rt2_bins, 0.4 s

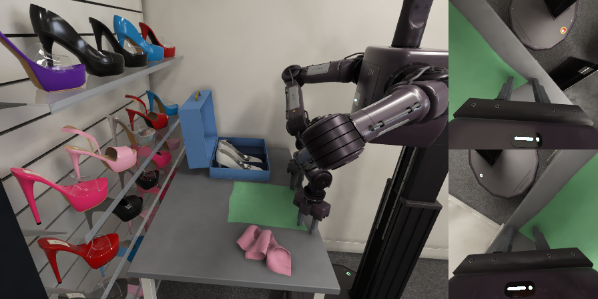R 278 -121 15, 3 2 -100, 67 74 3, 40. L 263 145 16, 2 -2 -100, -75 67 -3, 40. Base. Camera 436 890 629, 15 -90 -42, -98 -18 2

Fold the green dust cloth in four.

0 129 132 125 128 128 128 225 128 124 125 128 127 128 225 128 128 128
